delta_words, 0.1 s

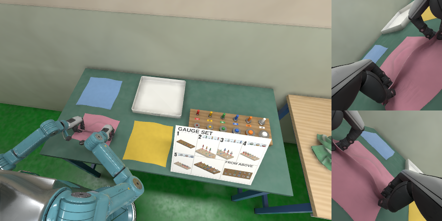R -350 979 415, 0 100 2, 18 -2 98, 1, tips 15 29 125, 21 44 124, 4 46 125. L -531 980 470, 0 100 1, -41 1 -91, 1, tips 15 -28 124, 21 -44 123, 4 -44 124. Base. Camera 1834, -2 86 52, 100 2 0

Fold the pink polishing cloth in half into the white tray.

R right 1 down 2 away 1 tipaway 0 close 1t501510498i500498499m500498500 L down 1 away 1 tipaway 0 close 1t500494499i499501500m500500500 B500500500
